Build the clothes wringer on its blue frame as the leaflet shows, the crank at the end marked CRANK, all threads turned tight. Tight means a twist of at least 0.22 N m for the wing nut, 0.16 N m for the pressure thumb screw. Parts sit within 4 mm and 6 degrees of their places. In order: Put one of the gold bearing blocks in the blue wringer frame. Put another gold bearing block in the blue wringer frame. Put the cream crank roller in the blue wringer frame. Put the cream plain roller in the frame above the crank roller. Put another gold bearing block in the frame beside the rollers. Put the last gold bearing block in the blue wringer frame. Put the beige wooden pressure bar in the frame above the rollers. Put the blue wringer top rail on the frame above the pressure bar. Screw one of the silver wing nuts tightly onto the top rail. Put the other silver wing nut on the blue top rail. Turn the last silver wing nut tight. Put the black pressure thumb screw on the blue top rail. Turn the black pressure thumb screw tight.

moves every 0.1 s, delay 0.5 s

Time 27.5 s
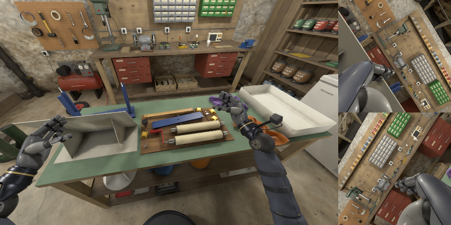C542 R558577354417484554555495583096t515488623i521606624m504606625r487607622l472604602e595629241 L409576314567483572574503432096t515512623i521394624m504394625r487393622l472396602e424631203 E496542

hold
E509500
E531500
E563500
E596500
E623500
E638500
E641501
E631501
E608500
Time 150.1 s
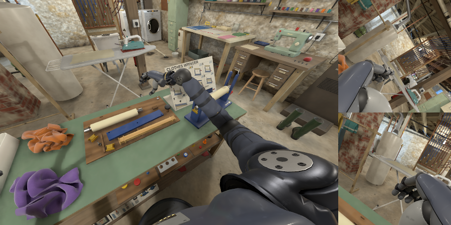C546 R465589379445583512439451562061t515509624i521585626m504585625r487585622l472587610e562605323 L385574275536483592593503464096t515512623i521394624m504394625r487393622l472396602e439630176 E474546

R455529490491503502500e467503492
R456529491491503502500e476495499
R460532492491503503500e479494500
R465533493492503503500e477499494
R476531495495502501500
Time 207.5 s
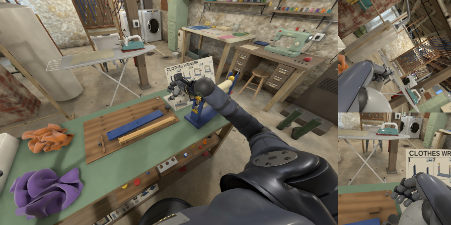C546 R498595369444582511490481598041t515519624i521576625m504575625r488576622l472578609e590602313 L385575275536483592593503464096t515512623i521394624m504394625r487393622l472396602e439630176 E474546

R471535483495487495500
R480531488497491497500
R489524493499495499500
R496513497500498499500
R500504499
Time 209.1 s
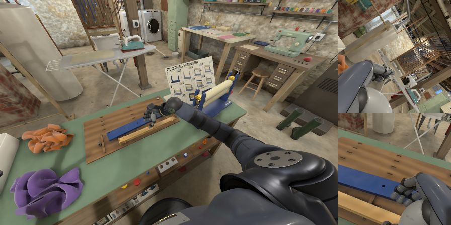C546 R471629352460589476449500586041t515519624i521576625m504575625r488576622l472578609e574612313 L385575275536483592593503464096t515512623i521394624m504394625r487393622l472396602e439630176 E474546

R500509500t500508500i500488500m500489500r500489500l500489500
Rt501509497i500496498m500498498r500498499l500496500
Rt502523492i500491497m500496497r500496499
Rt504535485i500487494m500494496r500495498
Rt503534486i499485495r500496499l501498500
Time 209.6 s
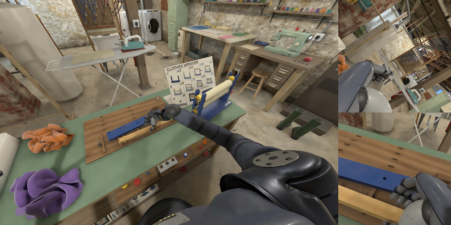C546 R470638352461589477449500586029t515525625i521570626m504568626r488569622l472571609e574614310 L385575275536483592593503464096t515512623i521394624m504394625r487393622l472396602e439630176 E474546

Ri499483495m500491497r501495498l501497499
Ri499482494
hold
Rt501532487r500496499l500499500
hold
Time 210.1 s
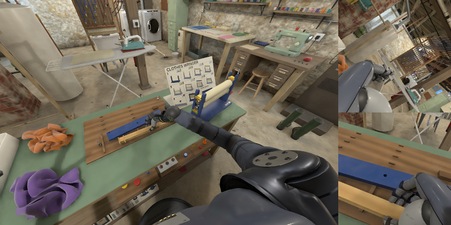C546 R470639352460589477449500586022t516529624i521566625m504566625r487565622l472565609e574615310 L385575275536483592593503464096t515512623i521394624m504394625r487393622l472396602e439630176 E474546

R500499500
R500489500
R500477500e500492510
R501468501
R503465503
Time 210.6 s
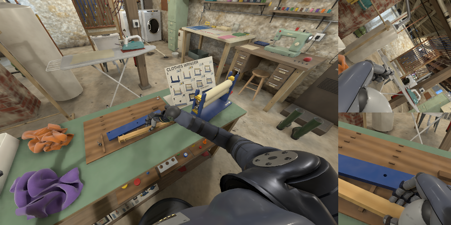C546 R470639352460589477449500586021t516529624i521566625m504565625r487565621l472564609e574615310 L385575275536483592593503464096t515512623i521394624m504394625r487393622l472396602e439630176 E474546

R511460509
R521458516
R530461522
R534466526500499500500t500532487m501491497l500498500
R537470528
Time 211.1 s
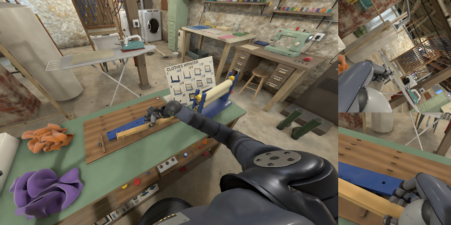C546 R471627352460589477450500586021t516529624i520566625m504565625r487564622l472564609e574610314 L385574275536483592593503464096t515512623i521394624m504394625r487393622l472396602e439630176 E474546

R538472528
R539473527
R540473527500499499500
R541473527
R541473526t499532487r501496499
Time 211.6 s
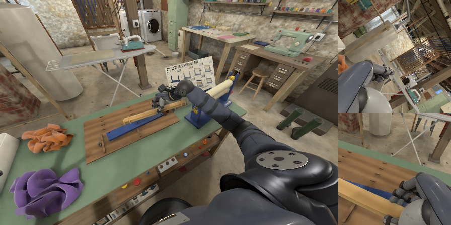C546 R487607364461589477449500586021t516529624i520566625m504565625r487564622l472563609e583599320 L385574275536483592593503464096t515512623i521394624m504394625r487393622l472396602e439630176 E474546

R541474524
R542473524
R543474522501499500500
R544475521
R545476518500499500500
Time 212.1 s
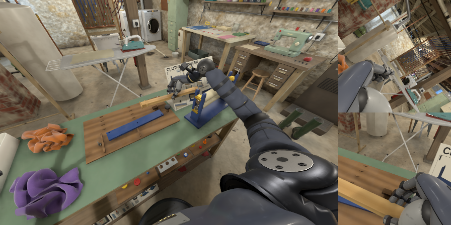C546 R509593379461589476448500585021t516529624i520566625m504565625r487564622l472563609e592588321 L385574275536483592593503464096t515512623i521394624m504394625r487393622l472396602e439630176 E474546

R546476515500498500500
R548477512500497500500t498532487l501498500
R550479509500497500500
R551481506500496499500
R551483504500496499500
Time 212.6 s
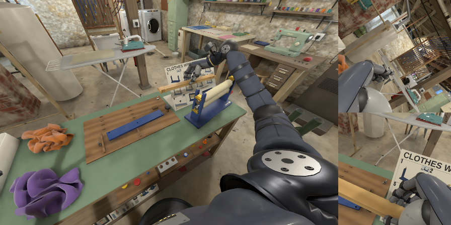C546 R532579390462589476447500585021t516529624i520566625m504565625r488564622l472563609e596579322 L385574275536483592593503464096t515512623i521394624m504394625r487393622l472396602e439630176 E474546

R551489504500496500500
R548496504500496500500
R533506505500497499500
R516514506500498499500
R504512505
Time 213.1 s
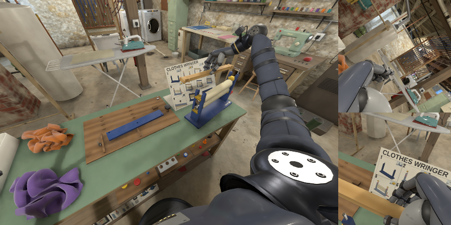C546 R559568395463589474442500581021t515529624i520566625m504565625r488565622l472563610e598569324 L385574275536483592593503464096t515512623i521394624m504394625r487393622l472396602e439630176 E474546

hold
hold
hold
hold
hold
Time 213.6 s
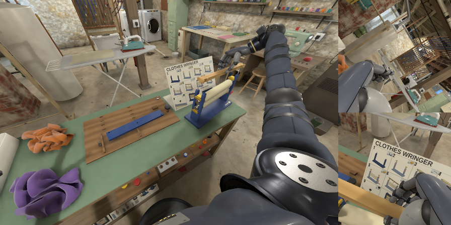C546 R575572398464589472438500578021t515529624i520566625m504565625r488565622l472563610e598565325 L385574275536483592593503464096t515512623i521394624m504394625r487393622l472396602e439630176 E474546

R499500499501498500500
R499501498502496499500t497532487i500483495
R499502498502495499500
R499503498502496499500
R499510499
R500517500500499500500
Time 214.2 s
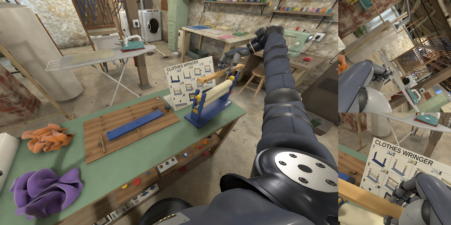C546 R575572398465589472438500578021t515529624i520566625m504565625r488565622l472563610e598565325 L385574275536483592593503464096t515512623i521394624m504394625r487393622l472396602e439630176 E474546

R500520500
R500519500
R500516500
R500512499
R500512499
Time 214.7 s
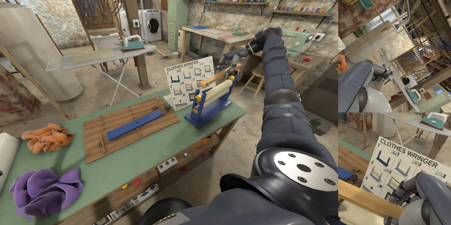C546 R574575397468591472433499574021t515529624i521566625m504565625r488565622l472563610e598567324 L385574275536483592593503464096t515512623i521394624m504394625r487393622l472396602e439630176 E474546

R500513500
R501514500
R501511500
R501506500
hold
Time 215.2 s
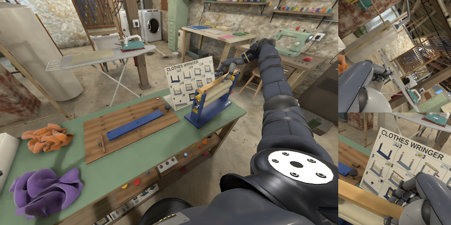C546 R574584397468590472432499574021t515529624i521566625m504565625r488565622l472563610e600571322 L385574275536483592593503464096t515512623i521394624m504394625r487393622l472396602e439630176 E474546

hold
hold
R501501500t498517495i500491498m500496499r500498499l501499499
Rt499500500i500499500m500499500r500499500l499500500
Rt500498500i500502500m500501500r500502500l500502500
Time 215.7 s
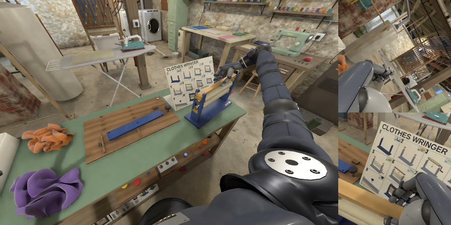C546 R574590397468590472432499574021t515529624i521566625m504565625r488565622l472563610e601573321 L385574275536483592593503464096t515512623i521394624m504394625r487393622l472396602e439630176 E474546

Rt500498500i500503500m500503500r500503500l500503500
R500501500t500497500i500504500m500504500r500504500l500504500
Rt500492500i500507500m500508500r500508500l500511500e502497499
Rt500491500i500507500m500508500r500509500l500512500
R500497500t500497500i500501500m500502500r500503500l500506500
R501487501t500493500i500506500m500507500r500508500l500509500
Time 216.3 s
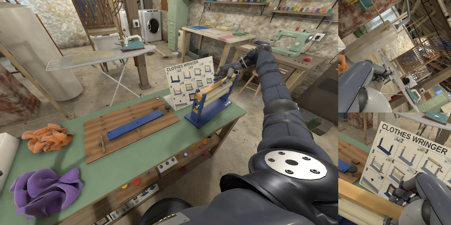C546 R574590397468590472432499574026t515526625i521568626m504567626r488566622l472565610e601573321 L385574275536483592593503464096t515512623i521394624m504394625r487393622l472396602e439630176 E474546

R501476501t500486500i500514500m500514500r500515500l501512500
R490470495t500485500i500515500m500515500l501512499
R477470486r500510500
R466477478l500504499
R458486472500501500500
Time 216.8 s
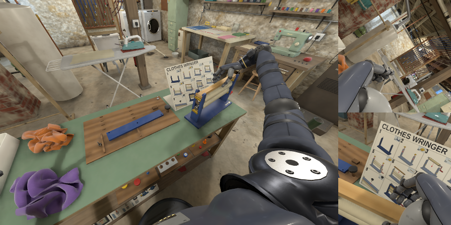C546 R574588397468590472432499574040t515519625i521574626m504575626r488575622l472577610e600572321 L385575275536483592593503464096t515512623i521394624m504394625r487393622l472396602e439630176 E474546

R453495471500501500500
R451500472
R450504475e504509493
R450509478500501500500
R450513482
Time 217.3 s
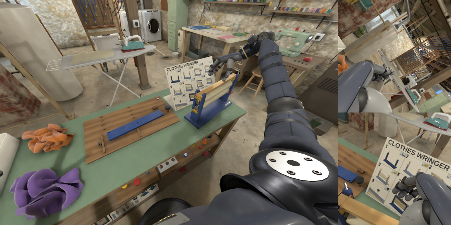C546 R561575389468591472433499574070t515504625i521589626m504589626r488590622l473589609e603572319 L385575275536483592593503464096t515512623i521394624m504394625r487393622l472396602e439630176 E474546

R449516485
R449520488
R450522490500501500500
R450523491
R450523492501502500500
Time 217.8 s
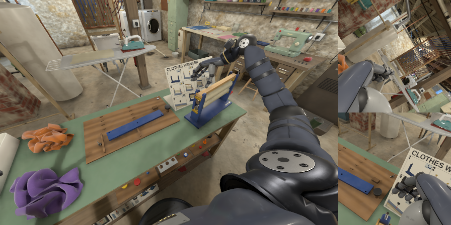C546 R534578376469591473434499575070t515504625i521589626m504589626r488590622l473591609e604578317 L385574275536483592593503464096t515512623i521394624m504394625r487393622l472396602e439630176 E474546

R450523492501502500500
R451523492
R451523493500502500500
R450523494501503499500
R450523494
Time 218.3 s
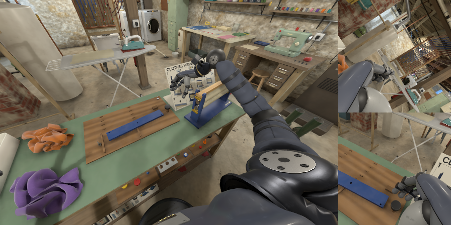C546 R507590371469591474435499576070t515504625i521589626m504589626r488590622l473591609e592587322 L385574275536483592593503464096t515512623i521394624m504394625r487393622l472396602e439630176 E474546

R451524494501502499500
R451525494501503499500
R453527494501503499500
R457531495
R463534496501502500500
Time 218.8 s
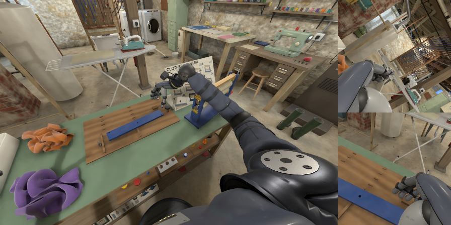C546 R480603367469592476437500578070t515504625i521589626m504589626r488590622l473591609e574595327 L385574275536483592593503464096t515512623i521394624m504394625r487393622l472396602e439630176 E474546

R476532497
R488526498500501500500
R496515500
hold
R501500500
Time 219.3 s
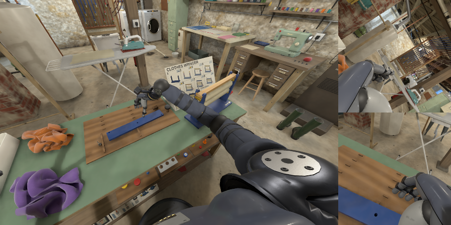C546 R455618364470593478441500580070t515504625i521589626m504589626r488590622l473591609e555602326 L385575275536483592593503464096t515512623i521394624m504394625r487393622l472396602e439630176 E474546

hold
hold
hold
hold
R501500501
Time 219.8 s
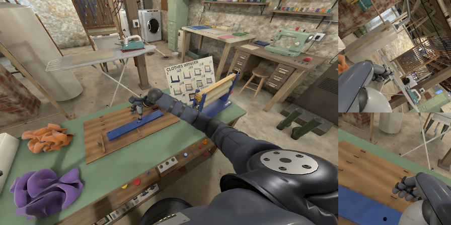C546 R452626364469593478441500581070t515504625i521589626m504589626r488590622l473591609e552605324 L385574275536483592593503464096t515512623i521394624m504394625r487393622l472396602e439630176 E474546

hold
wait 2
R499508499503500496500
R498516498505500493500
R498518497504501494500
R499517498503501497500
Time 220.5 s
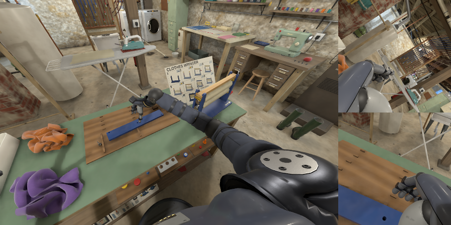C546 R452626364469593478441500581070t515504625i521589626m504589626r488590622l473591609e553605324 L385574275536483592593503464096t515512623i521394624m504394625r487393622l472396602e439630176 E474546

R499517499
R500517500t500503500i500498500m500496500r500497500l500496500
R500516500t500511500i500490500m500488500r500489500l500488500
R500514500t500511500
R500509500t500511500i500490500m500488500r500489500l499493499
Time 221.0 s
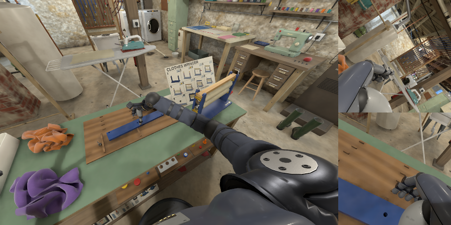C546 R452633363477596484442500582070t515504625i521589626m504589626r488590622l473591609e551606323 L385574275536483592593503464096t515512623i521394624m504394625r487393622l472396602e439630176 E474546

R501504500500500499500t500506499i500499499m500498499r500496499l499503499
R501502499t501525496i500490498m500494498r500497499l499498500
Rt503543488i499481496m500490496r500495499
Rt504547485i499477496m500487497r500494499
Rt504548483i499475494m501483496l500496500
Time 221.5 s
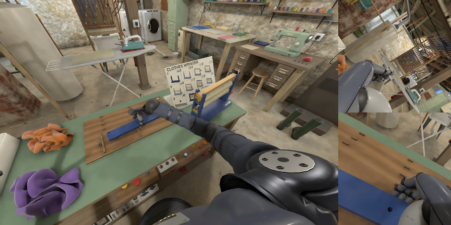C546 R452640364476596484442499581055t515511625i521581626m504580626r488580622l473580609e551609321 L385574275536483592593503464096t515512623i521394624m504394625r487393622l472396602e439630176 E474546

Ri500474494r500493499
Rl501496500
R500499500l501496500
R500490500t502546484i499475495
R500477500t501544486i499476496m500484497
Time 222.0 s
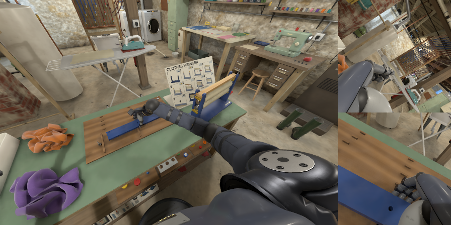C546 R452640363477596484442499581051t516514624i521580625m504580625r487580621l472579609e551609321 L385574275536483592593503464096t515512623i521394624m504394625r487393622l472396602e439630176 E474546

R501464501t500541487i499478496m500486497
R505457502t499538489i500479496r501495500e503484512
R515454504t498535491i500481497m501487497r501496500e510482513
R526453507t498533492i500482497m501488497e518481513
R535456510t497532492i500483497l501498500
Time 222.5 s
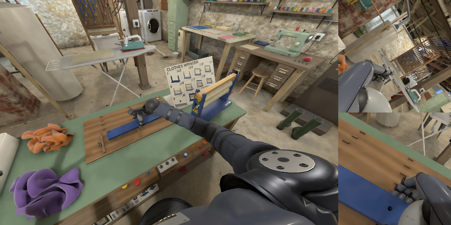C546 R452637363478596484442500581051t517513625i520580625m504579625r487579621l473578609e551608322 L385575275536483592593503464096t515512623i521394624m504394625r487393622l472396602e439629176 E474546

R540459511499499500500t497531493i500484498m501489498
R542462511t498532492
R544464511t499537490i500482497m501488497
R545466512t500540489i500481496m501487497r501495499
R546467512500499499500t500542488i500479496
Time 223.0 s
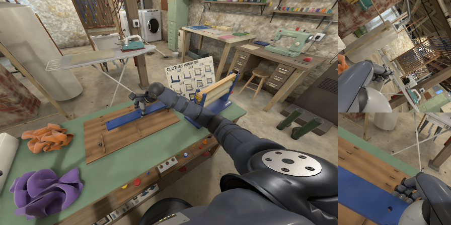C546 R462614366478596484442500582052t516513625i520580625m503579625r487579622l473578609e558599328 L385574275536483592593503464096t515512623i521394624m504394625r487393622l472396602e439630176 E474546

R547468512t501543487m501486497l500497501
R547468512
R547469513t500542488
R547470513t500541488i500480496l500499500
R548471512
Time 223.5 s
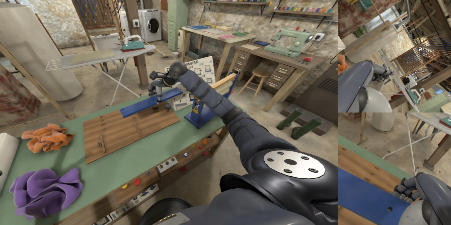C546 R486596372478596483441501581052t515512625i521579626m504579626r488579622l473578609e574590329 L385574275536483592593503464096t515512623i521394624m504394625r487393622l472396602e439629176 E474546

R548471512t500539489i500481496m500487496
R549473512t501538490i500482497m500487497r500495499
R549475512t501537490i500483497m500488497r500496500
R550477512m501488497
R551479513501499499500t501536491
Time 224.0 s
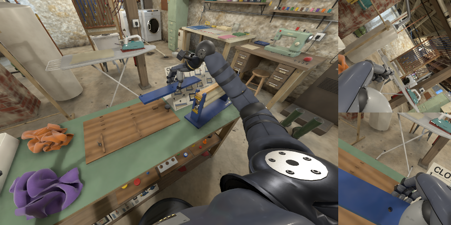C546 R512581379479596483441501581052t514512625i521579626m504579626r488579622l472579609e588581327 L385574275536483592593503464096t515512623i521394624m504394625r487393622l472396602e438629176 E474546

R552482513
R553486512500499499500
R553489513500499499500
R553494513501498499500t502537490r500495499
R551501514501498499500
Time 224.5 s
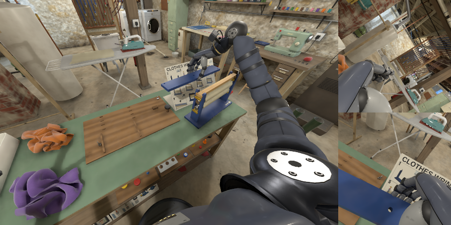C546 R539569386479596484440501580052t514512625i521579626m504579626r488580622l472579609e597572324 L385574275536483592593503464096t515512623i521394624m504394625r487393622l472396602e438630176 E474546

R546507515501498499500
R530514513t502538490i499482497
R514517509
R503511504
R499502501
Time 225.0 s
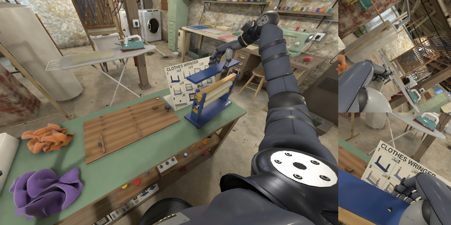C546 R567566394480597484438500578052t514512625i521579626m504579626r488580622l473579609e601566322 L385574275536483592593503464096t515512623i521394624m504394625r487393622l472396602e438630176 E474546

hold
hold
hold
hold
R499497498
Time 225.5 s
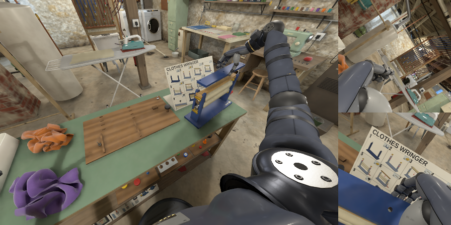C546 R576573399481597484437501578052t515512625i521579626m504579626r488579622l472579609e601566322 L385574275536483592593503464096t515512623i521394624m504394625r487393622l472396602e438629176 E474546

hold
hold
R500497498
hold
hold
R499498499499499500500
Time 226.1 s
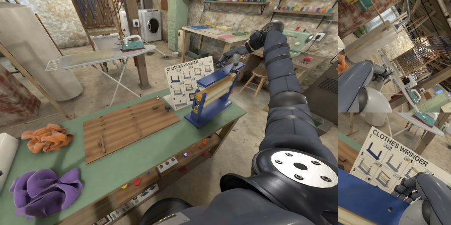C546 R576572398481597484437501578052t515512625i521579626m504579626r488579622l472579609e601566322 L385574275536483592593503464096t515512623i521394624m504394625r487393622l472396602e438629176 E474546

R499500499498498501500
R499504499
R499508499
R500510499e506502494
R500509499e505502495
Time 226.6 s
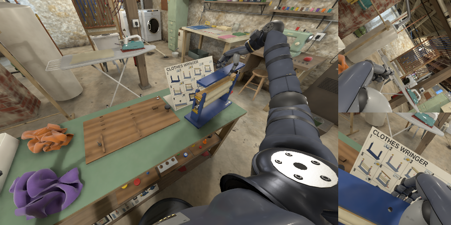C546 R576572398481597484437501578052t515512625i521579626m504579626r488579622l472579609e601566322 L385574275536483592593503464096t515512623i521394624m504394625r487393622l472396602e438630176 E474546

R500510499
R500511499
R500510499t503539490m500487497
R500507499
R500503499
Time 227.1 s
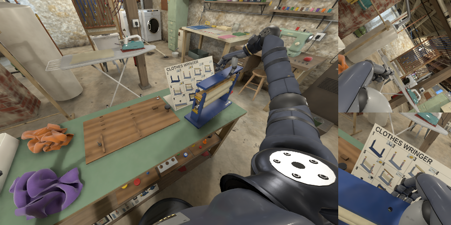C546 R575578398481596482436501577052t515512625i521579626m504579626r488579622l472579609e603568320 L385574275536483592593503464096t515512623i521394624m504394625r487393622l472396602e438630176 E474546

hold
Rt502538490
hold
R499500499t501529494i500486498m501490498r500497500
Rt500510499i500495499m500497499r500499500l500499500
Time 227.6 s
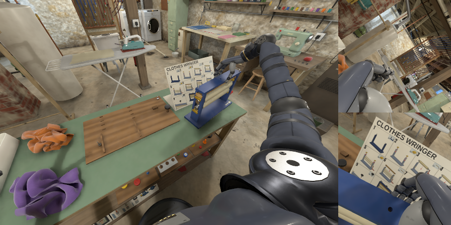C546 R575584398481596482436501577052t515512625i521579626m503579626r488579622l472579609e604570319 L385574275536483592593503464096t515512623i521394624m504394625r487393622l472396602e438630176 E474546

Rt500499500i500501500m500501500r500501500l500501500
Rt500498500i500502500m500502500r500502500l500503500
Rt500497500i500503500m500503500r500504500
Rt500497500i500504500m500504500r500505500l500505500
Rt501490499i500511500m500511500r500511500l500511499
Rt500493500i500509500m500508500r500508500
R500499500t500496500i500505500r500505500
